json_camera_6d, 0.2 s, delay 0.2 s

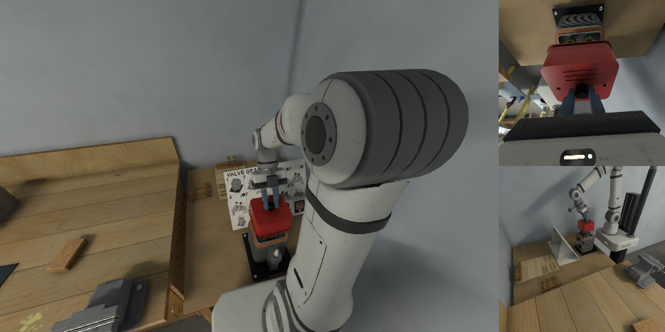R 74 133 569, 11 97 22, 97 -15 21, 26. Base. Camera 785, 0 -77 -64
{"arm": {"position": [0.074, 0.133, 0.569], "rotation": [-0.236, -0.191, 0.953, 0.966, -0.155, 0.208], "gripper": 0.026}, "base": [0.000, 0.000, 0.000]}

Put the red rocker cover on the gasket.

{"arm": {"position": [0.074, 0.144, 0.581], "rotation": [-0.236, -0.190, 0.953, 0.966, -0.154, 0.208], "gripper": 0.000}, "base": [0.000, 0.000, 0.000]}
